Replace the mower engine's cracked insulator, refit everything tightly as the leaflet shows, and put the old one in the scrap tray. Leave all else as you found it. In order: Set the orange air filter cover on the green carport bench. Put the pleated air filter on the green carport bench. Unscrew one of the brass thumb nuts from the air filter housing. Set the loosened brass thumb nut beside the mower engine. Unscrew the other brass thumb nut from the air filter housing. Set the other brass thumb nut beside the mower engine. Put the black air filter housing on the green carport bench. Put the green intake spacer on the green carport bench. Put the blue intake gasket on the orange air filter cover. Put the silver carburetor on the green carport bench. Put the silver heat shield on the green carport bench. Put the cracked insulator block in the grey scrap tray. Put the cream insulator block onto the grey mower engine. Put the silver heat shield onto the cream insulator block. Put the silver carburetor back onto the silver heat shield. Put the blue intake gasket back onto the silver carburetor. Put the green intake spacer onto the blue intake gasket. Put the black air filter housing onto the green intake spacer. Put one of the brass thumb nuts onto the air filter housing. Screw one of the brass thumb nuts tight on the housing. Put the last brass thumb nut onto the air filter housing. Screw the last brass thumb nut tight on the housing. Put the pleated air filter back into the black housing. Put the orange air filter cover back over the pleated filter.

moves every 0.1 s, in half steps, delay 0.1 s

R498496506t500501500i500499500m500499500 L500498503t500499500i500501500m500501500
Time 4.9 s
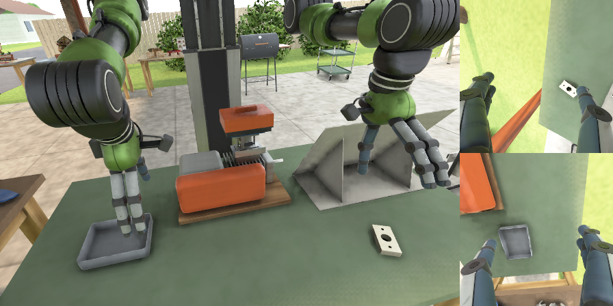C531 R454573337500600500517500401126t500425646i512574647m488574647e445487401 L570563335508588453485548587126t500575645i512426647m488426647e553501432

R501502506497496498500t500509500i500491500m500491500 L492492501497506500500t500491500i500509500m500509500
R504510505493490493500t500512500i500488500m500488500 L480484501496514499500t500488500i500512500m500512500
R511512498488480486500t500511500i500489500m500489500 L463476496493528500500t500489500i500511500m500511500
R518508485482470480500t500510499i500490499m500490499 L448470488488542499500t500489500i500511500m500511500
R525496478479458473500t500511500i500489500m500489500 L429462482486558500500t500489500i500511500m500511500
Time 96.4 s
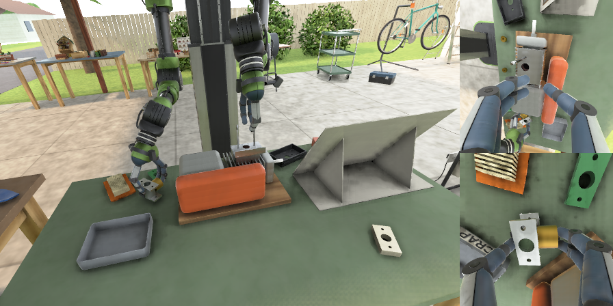C531 R428619407495600492555509583060t500462645i512539647m488539647e434557512 L513568406496598517520517404022t500520645i512481647m488481647e528537494

R502514501499502502500 L500590503
R502510501 L503588502
L502578504
L502562504
L500548503
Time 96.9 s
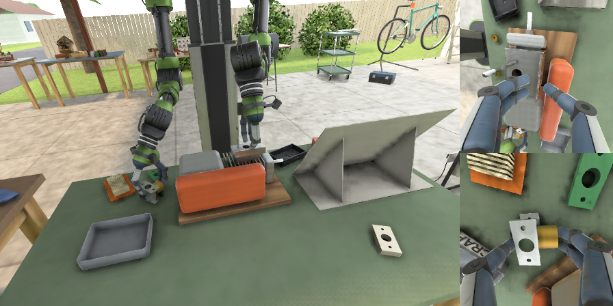C531 R428622407494599492556510582060t500462645i512539647m488539647e434557512 L513584406496598518520518404022t500520645i512481647m488481647e529539497

L500530503
hold
hold
hold
hold
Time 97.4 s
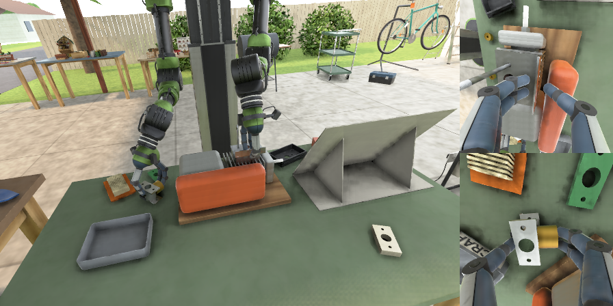C531 R428622407494599492556510582060t500462645i512539647m488539647e434557512 L513591406496598517520518404022t500520645i512481647m488481647e529540498

Rt500510499i500491499m500491499 Lt500496500i500505500m500504500
R500496503t500503500i500497500m500497500 Lt500495500i500506500m500505500
R500494503t500499500i500501500m500501500 Li500506500m500505500
R500492503t500498500i500502500m500502500 Lt500495500i500506500m500505500
R500488503t500497500i500503500m500503500 Lt500495500i500506500m500505500
R500484503t500496500i500504500m500504500 Lt500495500i500506500m500505500
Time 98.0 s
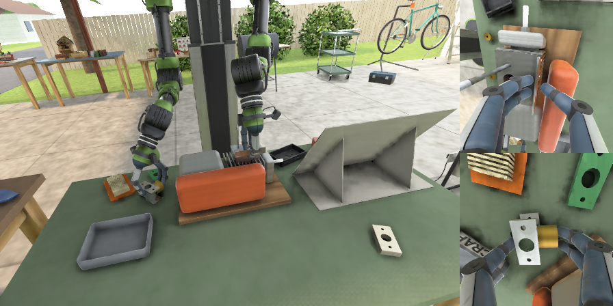C531 R427621407494599492556510582064t500460645i512541647m488541647e434557512 L513591406496598517520517404011t500515645i512487647m488486647e529540498

R500478503t500492500i500506500m500506500 Lt500495500i500506500m500506500
R502474501t500494500m500504500 Lt500495500i500505499m500506500
R502472501i500503500 Lt500499500i500502499m500501500
R502476501 Lt500491495i500509495m500507496
R500484503 Lt500481489i500516492m500514492
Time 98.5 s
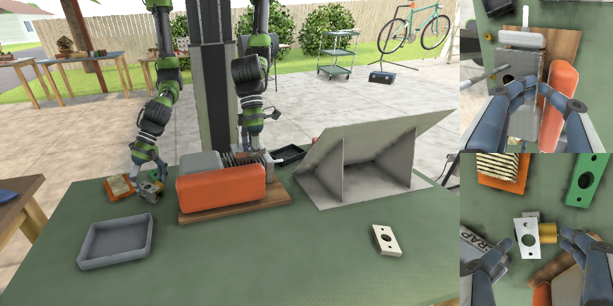C531 R427617407494599492556510582077t500452645i512547647m488546647e434557513 L513591406496598517520517404000t500510646i512493647m488492647e529540498

Lt500476485i500521489m500519490
hold
Lt500478487
hold
hold
R502470501t500509500i500492500m500492500 L502480501
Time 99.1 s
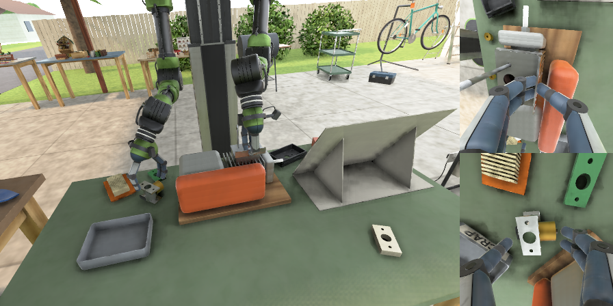C531 R427616407494599492556510582077t500452645i512547647m488546647e434557513 L513591406496598517520517404000t500507644i512494646m488493646e529540498

R506442502500498500500t500512500i500488500m500489500 L502460501
R512406504500496500500t500501500i500499500m500499500 L502436501
R521384505500494500500t500508499i500494499m500494499 L502422501
R534370507500490500500t500503500i500496500m500496500 L502414501
R550368508501486498500t500509499i500493499m500493499 L502412501
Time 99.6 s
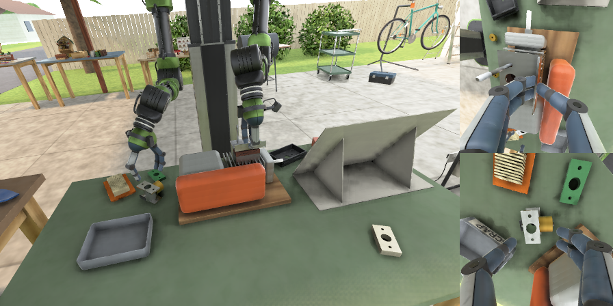C531 R429604407494599491555510583063t500460645i512540647m488540647e434557513 L513583406496598517520517404000t500507644i512494647m488493646e529540498

R568374511503482500500t500518496i500485498m500485498 L502410501
R583382514504478498500t500499500i500499500m500499500 L505414503
R598396517504474498500m500503501 L530426516500492500500
R609408518504470498500 L559444531500484500500
R621422519504468498500t500496501 L591464549500476500500
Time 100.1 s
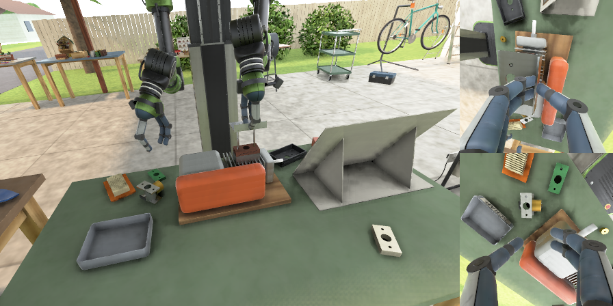C531 R442580409496600492544509589047t500468645i512532646m488532646e437556509 L514567407496599517521517404000t500507644i512494647m488493646e529537495

R629432522506464499500 L611480561500470500500
R634446521506462499500i500501500 L624492567502466501500
R636456522506462499500 L629498570502464501500t500479488i500521488m500519490
R639466521507462497500 L630500569503464500500
R640474522507462497500 L630502569501464498500
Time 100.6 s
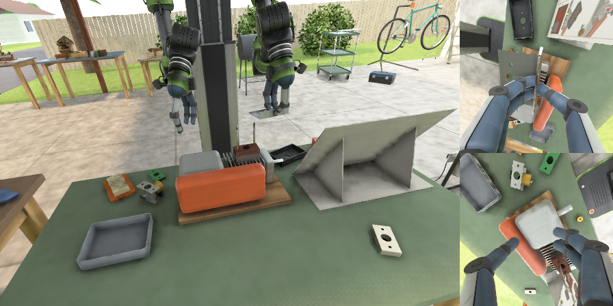C531 R467567413498600494521506598054t500464645i512535646m488535647e444554503 L535563417492599515539517410000t500507644i512494647m488493646e537543502

R643482522505460496500 L627504569501466498500
R643488522504460498500 L627508569501466498500
R640496522506462499500 L627510569503466500500
R632502521506464499500 L627512569500464500500
R607514518504470498500 L627516569500464500500
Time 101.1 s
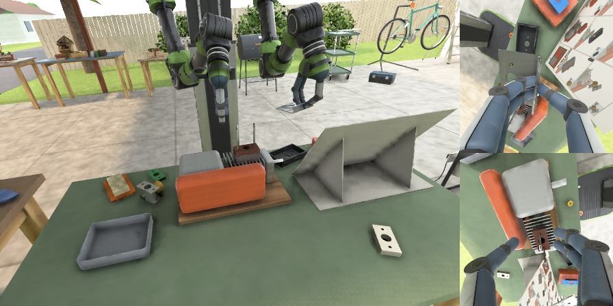C531 R495564417499600498495502600054t500464645i512535646m488535647e454550499 L561564430489598513560517422000t500507644i512494646m488493646e546549511

R576524514503478500500 L627518569500464500500
R543522508 L624522570501466498500
L623524569501466498500
L621530567501466498500
L622534566501466498500
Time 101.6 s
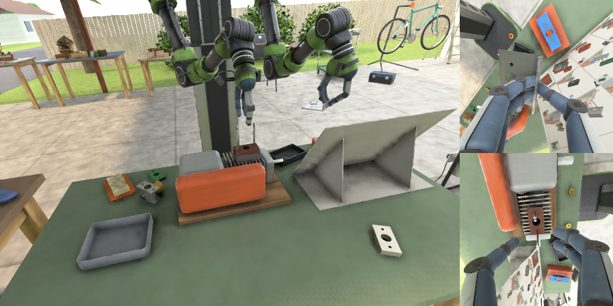C531 R511567419499600500480500598054t500464645i512535646m488535647e459548498 L586568444486598510577518439000t500507644i512494646m488493646e553552520

L621542567501466498500
L620548566501466498500
L616556564500466500500
L613562562500468500500
L605572559501470498500
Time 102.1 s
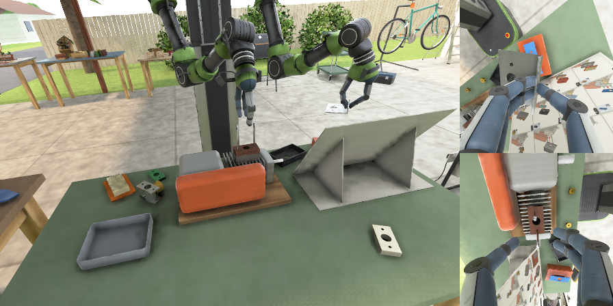C531 R511567419500600500480500598054t500464645i512535646m488535647e459548498 L611577456483598507589518459000t500507644i512494646m488493646e560553525

L600580555501472498500t500480489
L591592551500474497500
L583602546500476497500
L569614541500480497500
L558622533500484497500
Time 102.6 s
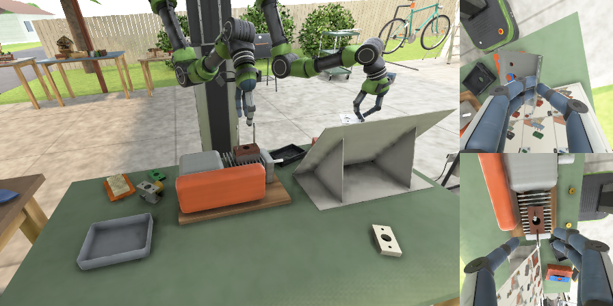C531 R511567419500600500480500598054t500464645i512535646m488535647e459548498 L631594467482598504595519477000t500507644i512494646m488493646e565552529

L543628525500488497500
L529626518498492499500
L515610510
L505588506
L500554503500498497500
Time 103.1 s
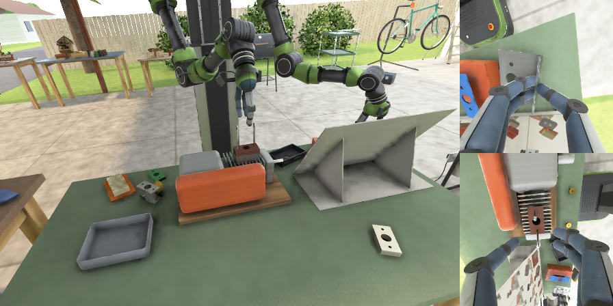C531 R511567419500600500480500598054t500464645i512535646m488535647e459548498 L640619471481598503597519485000t500507644i512494646m488493646e568551529

hold
L496508502
hold
hold
hold
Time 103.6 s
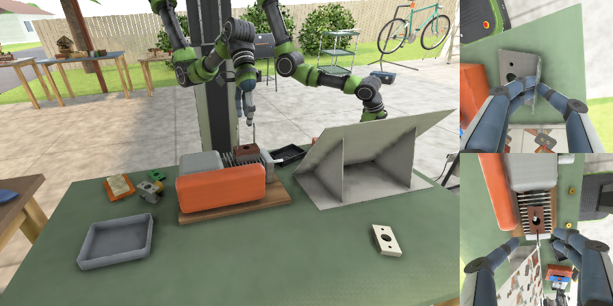C531 R511567419500600500480500598054t500464645i512535646m488535647e459548498 L640626472482598502597518486000t500507644i512494646m488493646e569551529

hold
hold
R496498502 L497496500
R493500503 L496496499
hold
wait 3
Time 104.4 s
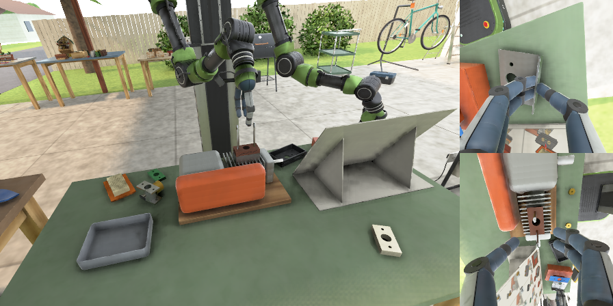C531 R510568419500600500480500598054t500464645i512535646m488535647e459548498 L640626471483598502597518486000t500507644i512494646m488493646e568551529

R499526502 L499500502500500503500
R499556502 L498504503501498506500
R497588500 L498506503501498508500
R497602500 L498506503501498508500
R496604502 L499508502
R498594503 L499508502501498506500
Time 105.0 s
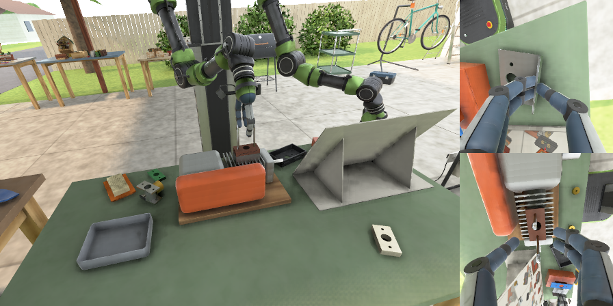C531 R511579419499600500480499598054t500464645i512535646m488535647e457550500 L640627472479598503597521487000t500507644i512494646m488493646e570550528

R498576503 L497506500
R498556503
R499534502
hold
R497506500 Lt500481490i500522488m500520489
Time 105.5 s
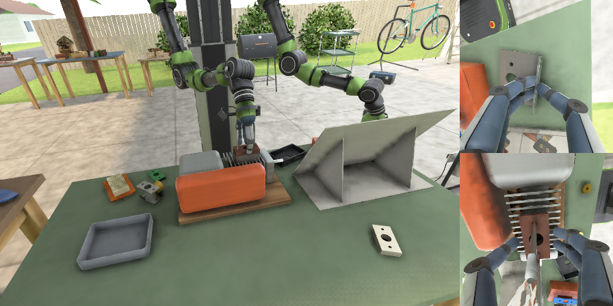C531 R511594419499600500480500598054t500464645i512535646m488535647e454552503 L640628472477597503596524488000t500507644i512494646m488493646e572549527

hold
hold
hold
Rt500504500i500496500m500495500 Lt500485493i500517492m500515493
Rt500505500i500495500 L499498502t500495498i500506498m500505498
Rt500505500i500495500m500495500 L499496502t500501500i500499500m500499500
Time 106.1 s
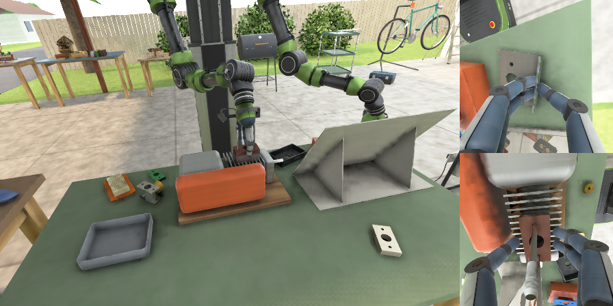C531 R510594419500600500480500598050t500465646i512533646m488533647e454552503 L640628472476597503596524488000t500508644i512494646m488493646e572549527

Rt500505500i500495500m500494500 Lt500502500i500498500m500498500
Rt500505500i500495500m500494500 L499492502t500503500i500497500m500497500
Rt500505500i500495500m500494500 L497486500t500504500i500496500m500496500
Rt500503499i500498500m500497499 L497478500t500511501i500489500m500491500
Rt500509497i500494498m500492497 L496474502t500508501i500491500
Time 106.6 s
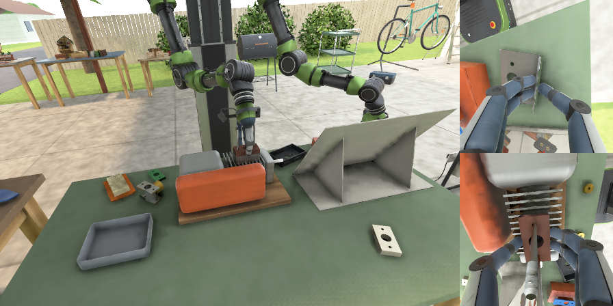C531 R510594419500600500480500598041t500470646i512528647m488528647e454552503 L640627472476597503596524488006t500512644i512489647m488489646e572550527

Rt500515495i500489497m500488496 L498474503m500494500
Rt500517495i500488497m500486496 L499476502m500497500
Ri500488497 Lt500501500
hold
Ri500487497
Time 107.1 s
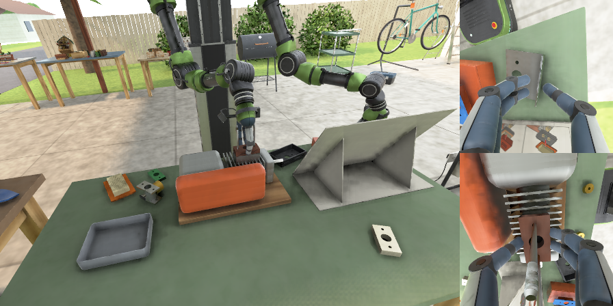C531 R510595419500600500480500598039t500472645i512528646m488527647e454552503 L640623472476597503596524488021t500520645i512482647m488482646e571550528

hold
hold
R498476503 L499486502t500508500i500491500m500491500
R498452503 L499470502t500516500i500484500m500484500
R499426502 L498440503m500485500
R499412502 L500412507
